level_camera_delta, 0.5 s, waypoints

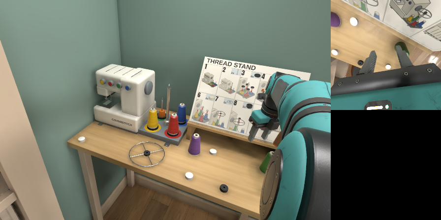R 374 481 629, -4 99 12, 96 1 28, 51. Base. Camera 632, 2 51 86, 100 -4 0

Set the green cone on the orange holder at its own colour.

R564530471501503500500 B500500500
